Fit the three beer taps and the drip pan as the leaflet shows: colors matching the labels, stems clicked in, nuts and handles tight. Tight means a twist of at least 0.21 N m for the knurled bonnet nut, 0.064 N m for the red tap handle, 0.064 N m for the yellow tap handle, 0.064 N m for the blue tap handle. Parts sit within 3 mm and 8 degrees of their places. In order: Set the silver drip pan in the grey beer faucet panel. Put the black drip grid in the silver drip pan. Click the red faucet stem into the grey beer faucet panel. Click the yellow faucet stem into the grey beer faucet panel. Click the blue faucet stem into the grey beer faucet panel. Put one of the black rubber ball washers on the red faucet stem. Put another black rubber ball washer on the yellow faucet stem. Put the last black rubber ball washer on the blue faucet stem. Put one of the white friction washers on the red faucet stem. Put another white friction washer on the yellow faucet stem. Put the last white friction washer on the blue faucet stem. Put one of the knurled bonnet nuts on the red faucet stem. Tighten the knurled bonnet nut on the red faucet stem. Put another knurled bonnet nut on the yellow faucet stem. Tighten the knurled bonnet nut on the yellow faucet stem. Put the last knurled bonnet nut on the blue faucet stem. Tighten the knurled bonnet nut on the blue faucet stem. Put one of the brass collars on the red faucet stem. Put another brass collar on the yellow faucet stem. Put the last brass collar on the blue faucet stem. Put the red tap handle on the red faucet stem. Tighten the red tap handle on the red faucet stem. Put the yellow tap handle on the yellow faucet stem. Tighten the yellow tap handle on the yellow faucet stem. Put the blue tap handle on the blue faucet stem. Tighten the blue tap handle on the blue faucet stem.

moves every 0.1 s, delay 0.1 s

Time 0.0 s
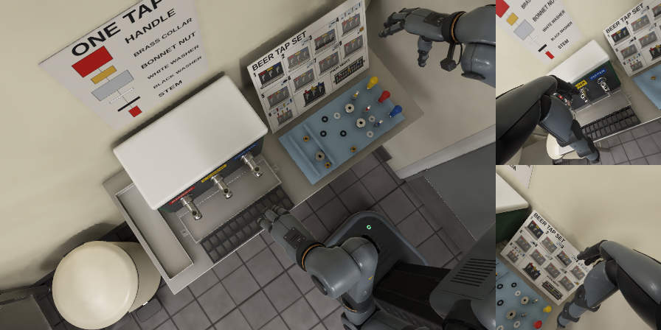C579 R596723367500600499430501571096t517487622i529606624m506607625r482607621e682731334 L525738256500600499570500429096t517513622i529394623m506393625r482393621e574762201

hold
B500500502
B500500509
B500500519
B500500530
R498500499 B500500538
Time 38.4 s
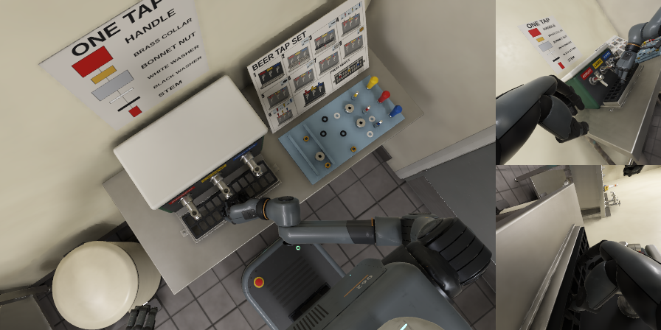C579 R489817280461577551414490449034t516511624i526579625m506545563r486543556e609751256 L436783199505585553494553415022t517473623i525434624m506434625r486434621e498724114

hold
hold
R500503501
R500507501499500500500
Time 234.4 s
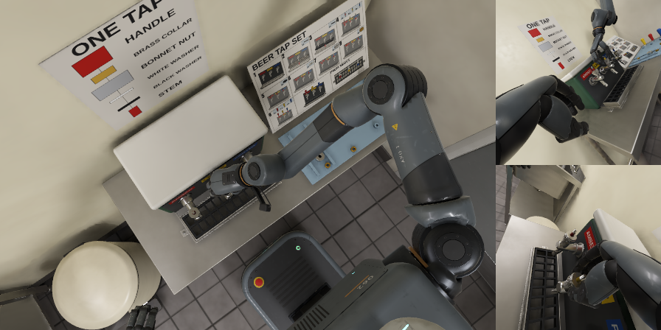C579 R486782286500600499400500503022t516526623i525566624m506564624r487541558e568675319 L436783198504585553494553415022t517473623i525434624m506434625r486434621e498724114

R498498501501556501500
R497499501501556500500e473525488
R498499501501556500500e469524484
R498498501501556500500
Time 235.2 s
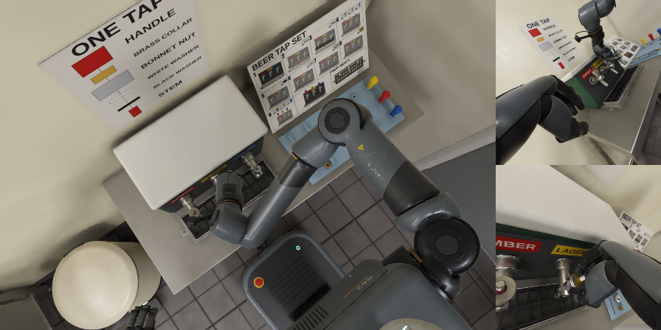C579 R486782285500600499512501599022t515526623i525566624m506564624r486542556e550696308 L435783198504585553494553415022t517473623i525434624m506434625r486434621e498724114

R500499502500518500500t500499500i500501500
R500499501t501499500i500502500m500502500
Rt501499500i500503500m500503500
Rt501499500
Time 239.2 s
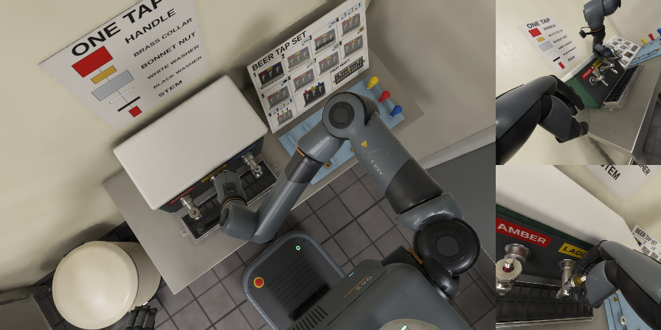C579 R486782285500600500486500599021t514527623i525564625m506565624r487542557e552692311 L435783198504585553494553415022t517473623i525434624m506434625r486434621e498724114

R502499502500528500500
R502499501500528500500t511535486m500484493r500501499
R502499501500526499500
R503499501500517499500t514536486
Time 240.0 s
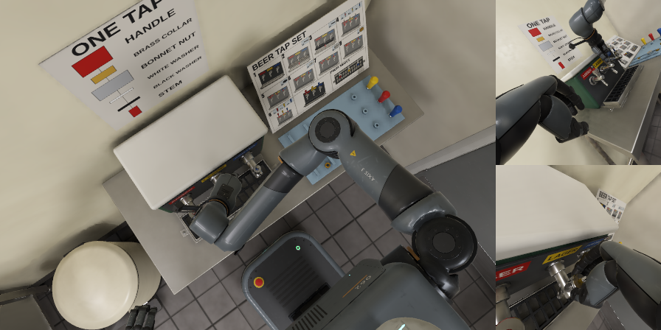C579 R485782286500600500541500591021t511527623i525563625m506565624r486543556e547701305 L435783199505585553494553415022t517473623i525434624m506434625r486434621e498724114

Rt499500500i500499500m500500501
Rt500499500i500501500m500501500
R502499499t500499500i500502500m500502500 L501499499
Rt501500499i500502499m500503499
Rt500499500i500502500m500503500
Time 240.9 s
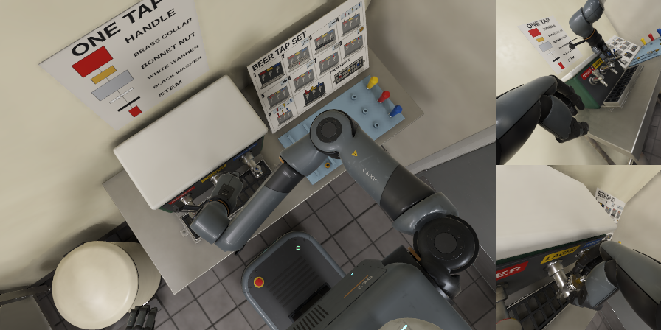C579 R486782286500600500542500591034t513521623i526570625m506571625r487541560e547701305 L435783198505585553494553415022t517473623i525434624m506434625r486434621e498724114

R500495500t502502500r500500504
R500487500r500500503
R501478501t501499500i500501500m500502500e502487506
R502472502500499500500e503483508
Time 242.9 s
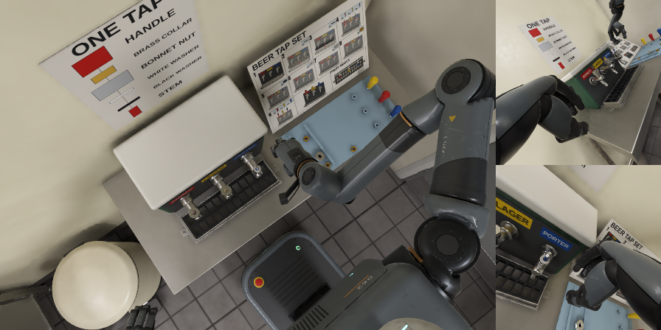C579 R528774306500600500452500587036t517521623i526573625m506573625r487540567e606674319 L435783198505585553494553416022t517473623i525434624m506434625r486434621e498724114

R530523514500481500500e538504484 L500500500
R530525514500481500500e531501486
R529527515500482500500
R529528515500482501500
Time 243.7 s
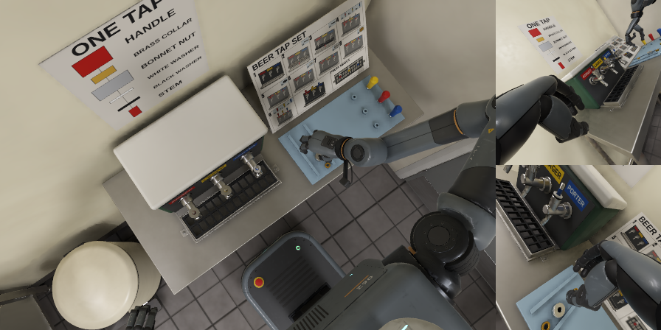C579 R554796316500600501412499548036t517521623i526573625m506573625r487540567e629678309 L435783198505585553494553415022t517473623i525434624m506434625r486434621e498724114

R513525507499492500500e499517500 Le499500500
R508524505500494500500e493514504
R505522504e489512506
R500515501
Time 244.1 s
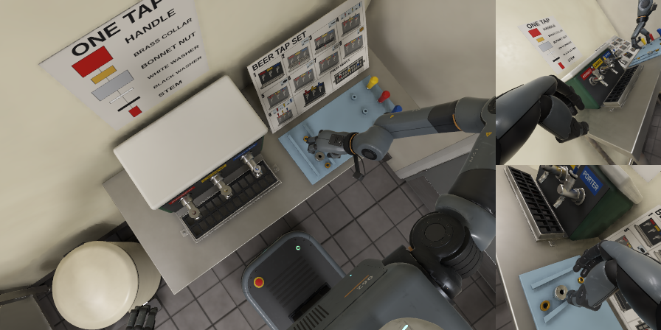C579 R561807319500600500407499536036t517521623i526573625m506573625r487540567e629684309 L436783198504585553494553415022t517473623i525434624m506434625r486434621e498724114

R500507500
hold
hold
hold
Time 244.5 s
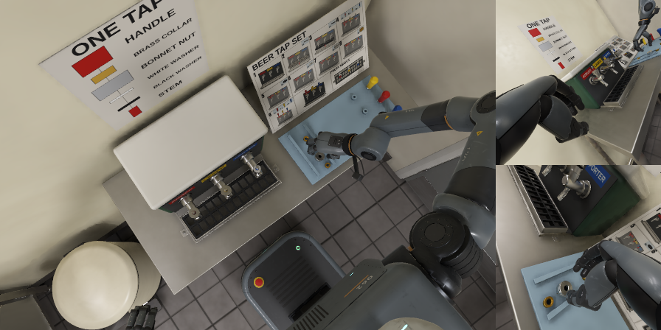C579 R561811320500600500406500535036t517521623i526573625m506573625r487540567e626687310 L435783198505585553494553415022t517473623i525434624m506434625r486434621e498724114

hold
R500509500
R500517499e491510504
R500519499e484511507
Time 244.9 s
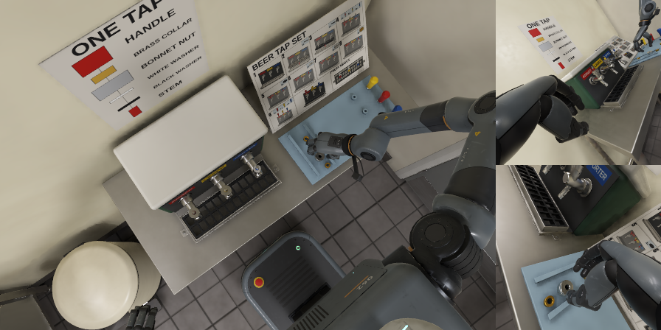C579 R561813319500600500406500535036t517521623i526573625m506573625r487540567e626688310 L435783198505585553494553415022t517473623i525434624m506434625r486434621e498724114

R500516500e482506508 L500500500
R500512500500500499500
R500509500t500502500i500497500m500497500
R501506500t500504500i499494500m500495500
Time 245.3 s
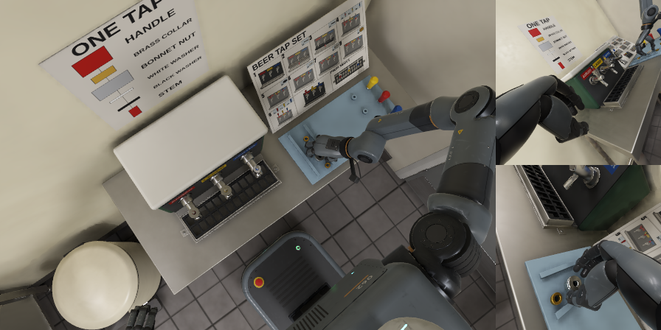C579 R561820319500600500406500535036t517521623i526573625m506573625r487540567e619692313 L435783198505585553494553415022t517473623i525434624m506434625r486434621e498724114

R501503501t500504500m500495500e504505497
Rt500504500i499494500m500495500e505503497
Rt500498500i499494500m500495500
R500500500i500499500m500495500
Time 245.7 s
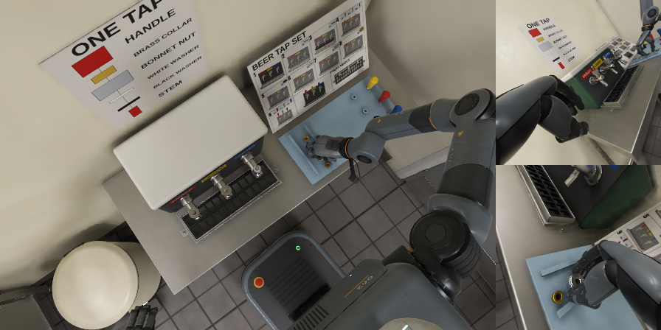C579 R561821319500600500406500535026t517524623i525567625m506567625r487540567e620694313 L436783198504585553494553415022t517473623i525434624m506434625r486434621e498724114

Rm500495500
Rm500495500
Rt500504500i500496499m500499499
R501500499t500509499i499493499m500498499r500500498
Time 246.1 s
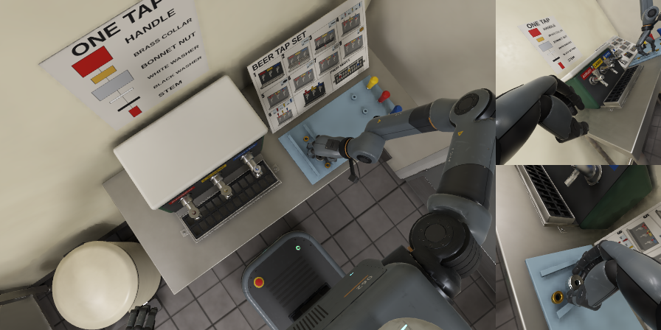C579 R561821320501600500406500535027t517521623i525566625m506562625r487540567e620694313 L435783198505585553494553415022t517473623i525434624m506434625r486434621e498724114

Rt500514497i499492498m500497497r500500497
R501501500t501512498m500495498
Rt501510498r500500497
Rr500500497
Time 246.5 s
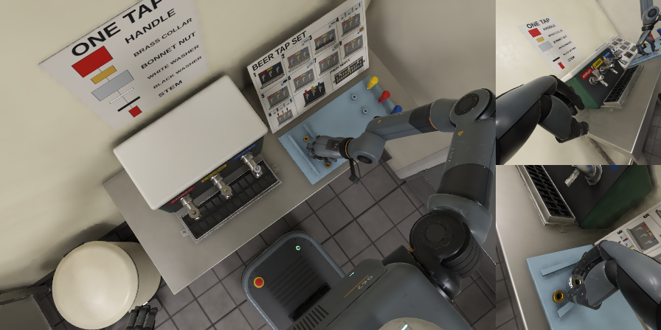C579 R561821319500600500406500535023t516524623i525563625m506563624r487540564e620694313 L436783198505585553494553415022t517473623i525434624m506434625r486434621e498724114

hold
R501498500r500500497
R500493500
R500488500
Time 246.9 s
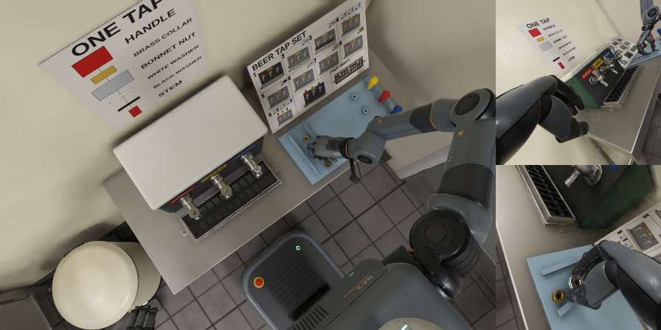C579 R562821319501600500406501535023t517523623i525563625m506563624r487540560e620693313 L435783198505585553494553415022t517473623i525434624m506434625r486434621e498724114

R500484500r500501498
R496476498500502500500
R488466495500504500500e514479495
R479463492500506501500r500501499e506477499
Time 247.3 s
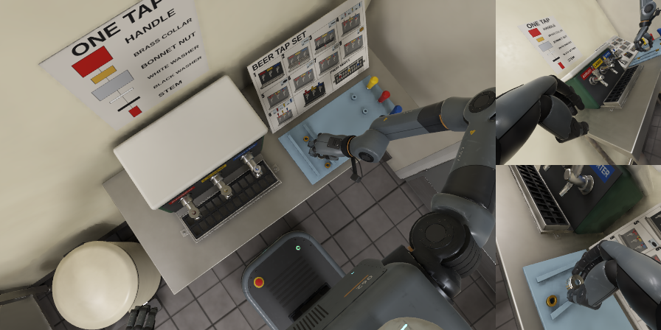C579 R560812319501600500407501537023t517523623i525563625m506563624r487541558e624688311 L435783198505585553494553415022t517473623i525434624m506434625r486434621e498724114

R472466489501509501500e494480505
R469468488501512500500t502511498r500501499
R467467488500513500500t502513497i499493498m500494498r500501499e491488505 Le499500500
R464466486500513500500t502514497i499492498e490493504
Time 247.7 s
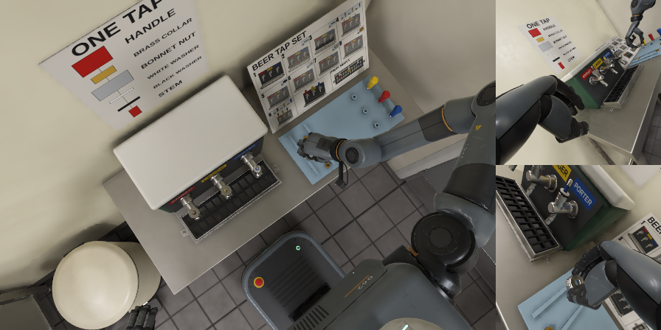C579 R548796314500600501414500550023t517523623i525563625m506563624r486542557e623679312 L435783198505585553494553415022t517473623i525434624m506434625r486434621e498724114

R464465485500514500500
R463464485500514500500
R462464485501513500500
R462464486501513500500
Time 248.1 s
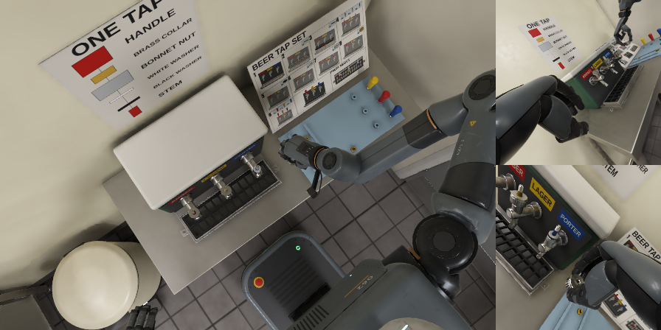C579 R532781308500600500426500567023t517524623i525563625m506562624r486543556e617676315 L436783198504585553494553415022t517473623i525434624m506434625r486434621e498724114

R463465486500513500500e465494510
R465469486500512500500e460493509
R469481489500509500500
R473494493500506500500
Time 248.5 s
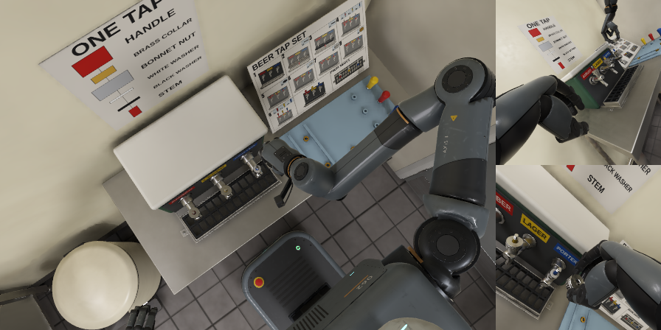C579 R516767303500600500439500579023t517524623i525563625m506562624r486543556e603674320 L435783198504585553494553415022t517473623i525434624m506434625r486434621e498724114

R479504496
R485509498t501510498i500494498m500496498
R493507500
R498502500m500496499
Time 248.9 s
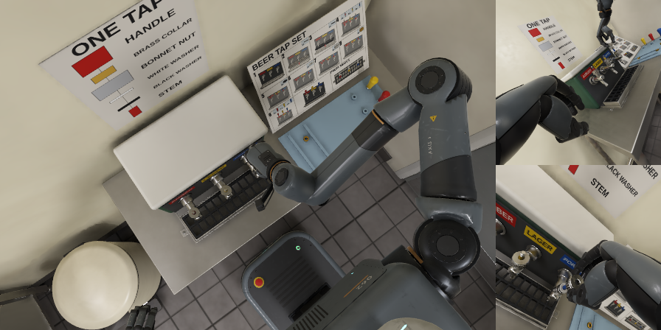C579 R508769301501600500442500581023t517523623i525563625m506562624r486543556e591677321 L435783198505585553494553415022t517473623i525434624m506434625r486434621e498724114

hold
hold
R501502501
R501505502
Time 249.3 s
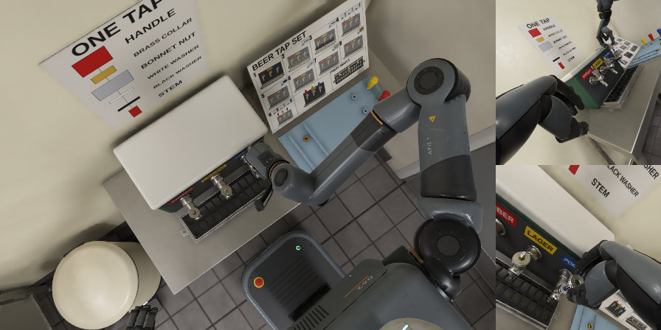C579 R508769301501600500442500581023t517524623i525563625m506563625r486543556e591677321 L436783198505585553494553415022t517473623i525434624m506434625r486434621e498724114

R500508502
R500509501
R500511500
R500512499500501501500e496506500
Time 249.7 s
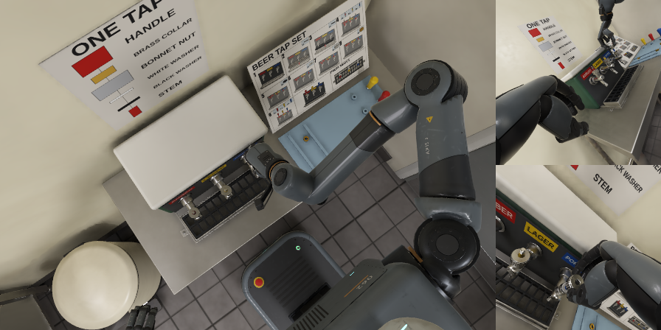C579 R508773302501600500442500581023t517524623i525563625m506563625r486543556e591679321 L435783198505585553494553415022t517473623i525434624m506434625r486434621e498724114

R501511500500503501500
R500508500500505500500
R500507500500508500500
R500506500500510500500
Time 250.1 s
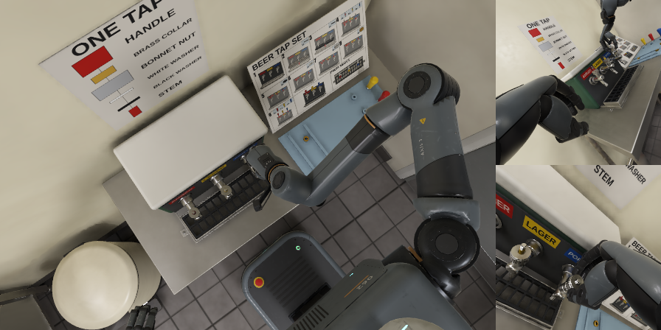C579 R508778302500600500447500585023t517524623i525563625m506563625r486543556e588682321 L436783198505585553494553415022t517473623i525434624m506434625r486434621e498724114

R500505500500509500500
R500503500500507500500
hold
hold
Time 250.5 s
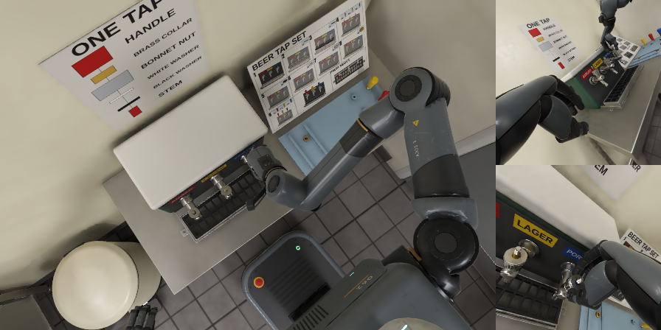C579 R508779302500600500457500590023t517524623i525563625m506563625r486543556e586686321 L435783198505585553494553415022t517473623i525434624m506434625r486434621e498724114

hold
R501501500t501513497i499492498m500494497
R500503500500501500500t501514497
R500504500500506500500
R501503500500512500500m500494498e491505499
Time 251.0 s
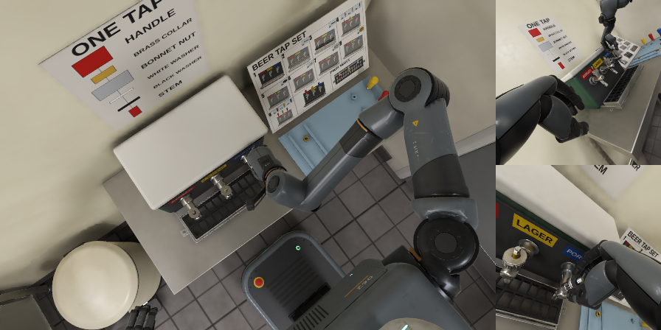C579 R508780302500600500458500591023t517524623i525563625m506562624r486543556e585686321 L436783198505585553494553415022t517473623i525434624m506434625r486434621e498724114

R501502500500518500500t502515497i499491498m500493498
R501502500500525500500t502517496i499490497m500492497
R501502500500535500500t503519496i499489497m500491497e480519494
R502502500500543500500t502515496i499491497m500493497
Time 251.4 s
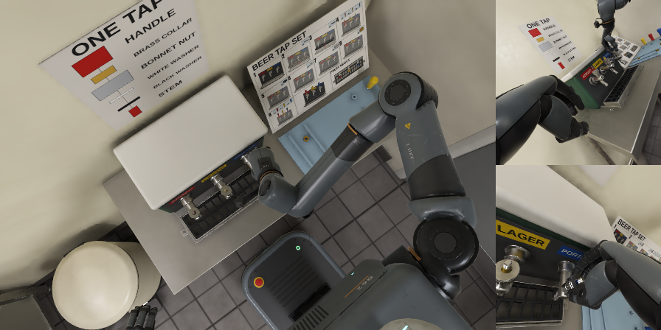C579 R508780302500600500483500599022t516524623i525563625m506562625r486543556e581690320 L436783198504585553494553415022t517473623i525434624m506434625r486434621e498724114

R502501499500539500500t501505499i500497499m500498499e480521491
R501501499500530499500t500499500i500501500m500501500
R501500499500517499500t500499500i500501500m500502500
R501500499500507500500t500498500i500502500m500502500
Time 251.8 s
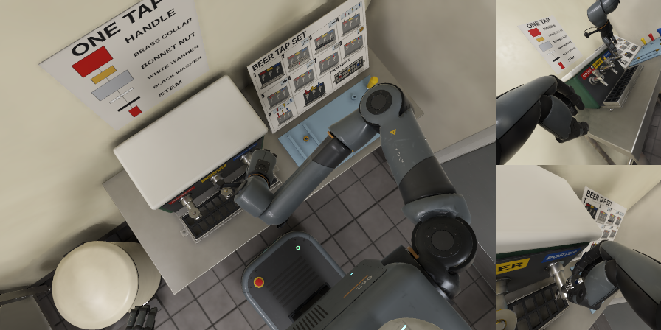C579 R509780302500600501537499593024t516523623i525564625m506563625r486543556e573698317 L435783198505585553494553415022t517473623i525434624m506434625r486434621e498724114

Rt500498500i500502500m500502500
Rt500495500i501506500m500506500r500499502
Rt500497500i501508499m500507500r500499505
Rt501500500i501506500r500497506
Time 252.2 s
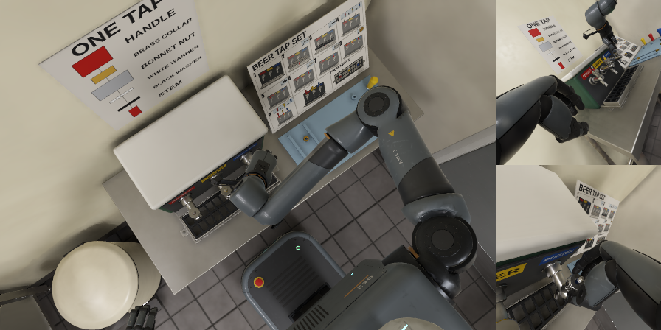C579 R509780302500600501542499591030t516520623i525568625m506567625r486543557e572699316 L436783198505585553494553415022t517473623i525434624m506434625r486434621e498724114

Rt500503500i500502500r500498506
Rr500499505
R500499501i500499500r500500504
hold
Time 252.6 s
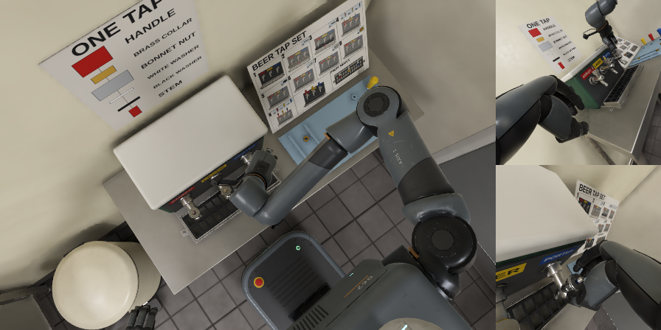C579 R509780302500600501542499591035t517521623i526573625m506572625r487540564e572699316 L435783198505585553494553415022t517473623i525434624m506434625r486434621e498724114

hold
hold
R499500500500488500500t501502500i500498500m500499500
R499501500500474500500t501506499i500496499m500497499r500500498
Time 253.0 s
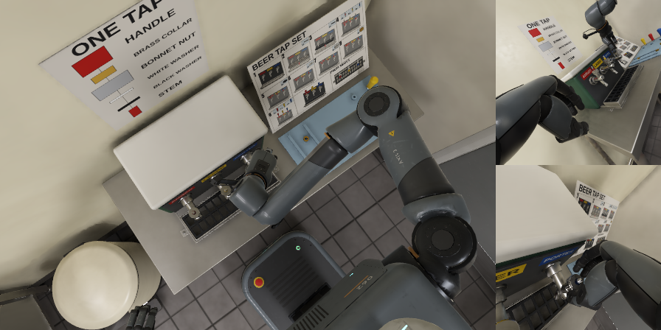C579 R509780302500600501540499592034t516521623i526572625m506572625r487540567e572699317 L435783198505585553494553415022t517473623i525434624m506434625r486434621e498724114

R500501500500461500500t500501500i500499500m500499500r500501500e516478509
R500501500500451500500r500500501
R500501500500445499500e530471509
R501500500500444500500t499500500
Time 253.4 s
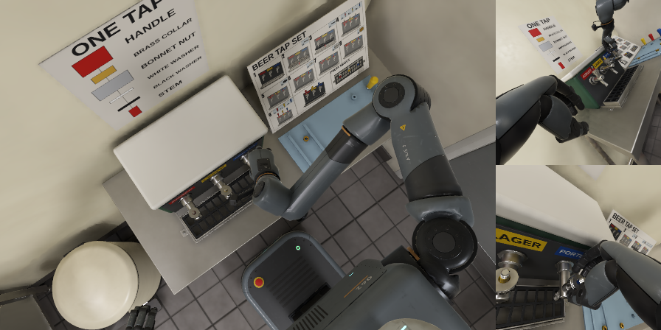C579 R508781302500600501478500598032t517522623i526571625m506571625r487540567e579691320 L435783198505585553494553416022t517473623i525434624m506434625r486434621e498724114

R501500501500444500500e537470504
R501500500500444500500
R500499500500444500500e525476499
R500500500499444500500m500501500
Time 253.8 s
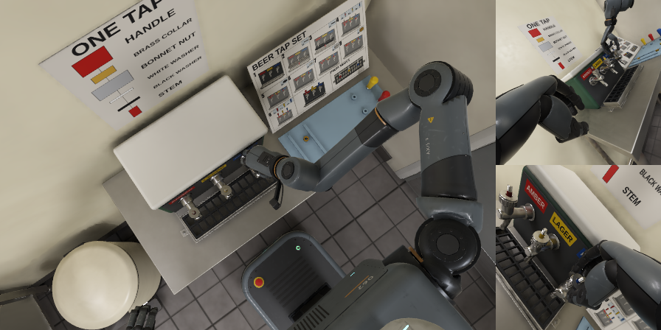C579 R508781301500600501413500549032t516522623i526571625m506571625r487540567e593680321 L436783198505585553494553416022t517473623i525434624m506434625r486434621e498724114

R500500500499444499500
R500500501499445499500t501500500
R500499501499445500500
R500499500499444499500e474500501
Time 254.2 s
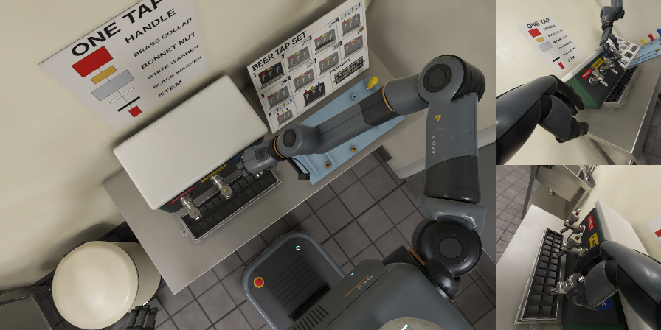C579 R508781301500600501405500468032t517522623i526571625m506571625r487540567e594672321 L436783198504585553494553415022t517473623i525434624m506434625r486434621e498724114

R500500500500444499500
R501501501500445498500t500503500i500497500m500497500e460506498
R500500501499445498500t500508500i499494500m500495500
R499499500499446499500t500505500m500495500
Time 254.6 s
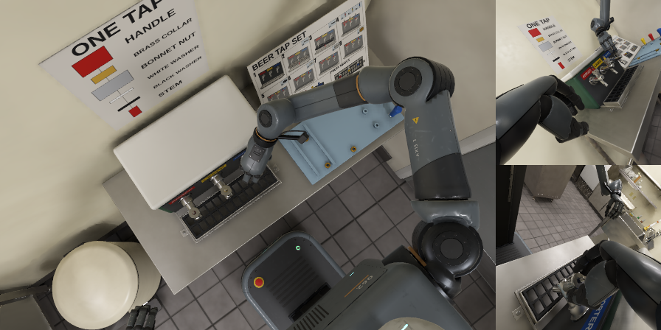C579 R509781301500600501460501408029t517524623i526569625m506570625r487540567e581673321 L436783198504585553494553415022t517473623i525434624m506434625r486434621e498724114

R499499500500456499500t500499500i499494500m500495500e459502490
R499499500500470499500t500504499i500498499m500498499r500500499
R499499500500494499500t500512497i500495498m500496498r500500497
R499500500500518500500t501520494i499492497m500493497
